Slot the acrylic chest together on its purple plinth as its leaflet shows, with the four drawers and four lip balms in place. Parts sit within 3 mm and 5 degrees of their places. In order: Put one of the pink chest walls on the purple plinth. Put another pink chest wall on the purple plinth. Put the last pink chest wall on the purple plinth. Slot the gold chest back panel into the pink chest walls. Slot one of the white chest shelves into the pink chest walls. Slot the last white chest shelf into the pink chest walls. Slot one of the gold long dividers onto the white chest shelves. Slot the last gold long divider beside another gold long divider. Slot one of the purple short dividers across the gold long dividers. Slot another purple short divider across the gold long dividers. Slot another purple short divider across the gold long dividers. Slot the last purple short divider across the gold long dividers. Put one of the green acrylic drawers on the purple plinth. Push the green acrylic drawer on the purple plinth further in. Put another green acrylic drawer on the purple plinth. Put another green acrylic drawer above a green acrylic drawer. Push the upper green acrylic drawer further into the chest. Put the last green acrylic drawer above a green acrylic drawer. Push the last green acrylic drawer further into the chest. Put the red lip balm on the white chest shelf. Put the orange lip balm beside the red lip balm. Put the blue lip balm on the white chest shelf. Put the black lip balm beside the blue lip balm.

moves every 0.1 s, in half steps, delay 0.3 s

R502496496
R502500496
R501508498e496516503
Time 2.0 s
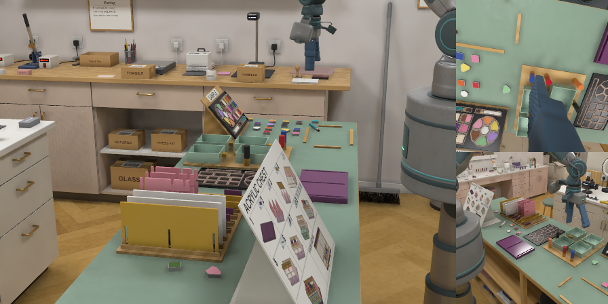C517 R572590775500600500468500405090e619470713

R501522498e496530503
R502534496e497542501
R502542496e496548503
R502552496e495552506
R502552496e495552506
R502546496e496550505
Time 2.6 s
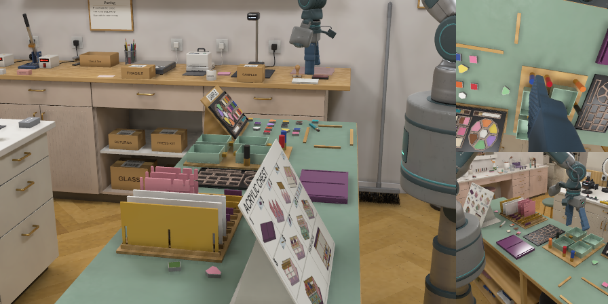C517 R572597775500600500468500405090e619477713

R502540496e497548501
R502540496e497548501
R502542496e496548503
R501538498e496546503
R501538498e496546503
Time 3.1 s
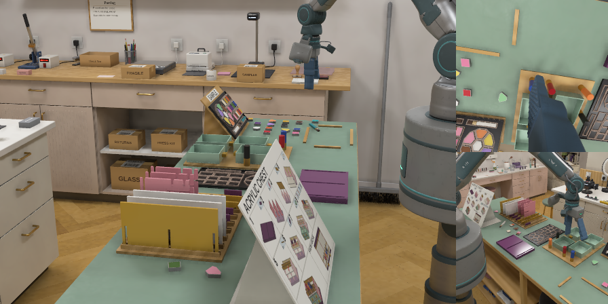C517 R572609775500600500468500405090e618489713

R502540496e496546503
R502538496e497546501
R501538498e497546501
R501540498e496548503
R502542496e496548503
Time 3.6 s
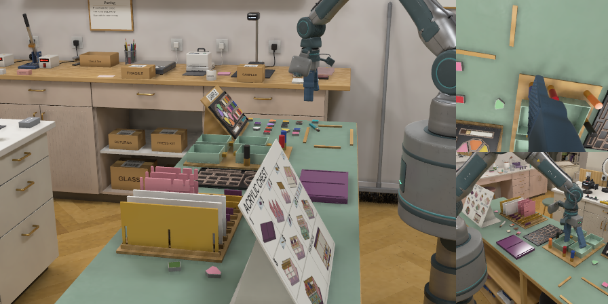C517 R572621775500600500468500405090e618500713

R502542496e497548501
R502540496e499548502
R501532498e500546500
R501522498e501536498
R501510498e500520500
